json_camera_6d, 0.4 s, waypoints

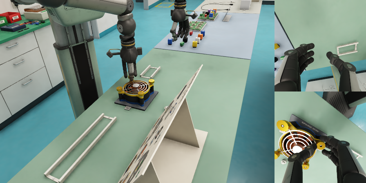R -29 -74 1022, 6 82 58, -16 -56 81, 19, tips 0 -17 144, 23 9 145, 0 19 147, -23 10 145. L 222 -295 1181, 6 84 54, -71 41 -57, 34, tips 0 27 145, 23 -25 147, 0 -25 147, -23 -25 146. Base. Camera 573, -8 -84 -54
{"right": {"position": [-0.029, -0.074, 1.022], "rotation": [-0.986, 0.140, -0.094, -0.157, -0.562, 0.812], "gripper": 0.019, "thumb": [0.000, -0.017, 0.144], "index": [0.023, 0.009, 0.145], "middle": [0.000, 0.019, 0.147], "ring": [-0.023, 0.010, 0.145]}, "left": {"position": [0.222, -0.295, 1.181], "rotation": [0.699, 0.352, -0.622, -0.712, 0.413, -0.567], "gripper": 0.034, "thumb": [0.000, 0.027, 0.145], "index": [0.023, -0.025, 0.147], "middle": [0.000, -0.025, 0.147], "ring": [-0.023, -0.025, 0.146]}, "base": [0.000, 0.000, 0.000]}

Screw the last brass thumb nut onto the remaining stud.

{"right": {"position": [-0.030, -0.075, 1.024], "rotation": [-0.721, -0.336, 0.606, 0.687, -0.465, 0.559], "gripper": 0.004, "thumb": [0.000, -0.010, 0.142], "index": [0.023, 0.009, 0.145], "middle": [0.000, 0.008, 0.144], "ring": [-0.023, 0.011, 0.145]}, "left": {"position": [0.222, -0.296, 1.181], "rotation": [0.700, 0.351, -0.622, -0.712, 0.413, -0.567], "gripper": 0.034, "thumb": [0.000, 0.026, 0.145], "index": [0.023, -0.024, 0.146], "middle": [0.000, -0.025, 0.147], "ring": [-0.023, -0.025, 0.146]}, "base": [0.000, 0.000, 0.000]}
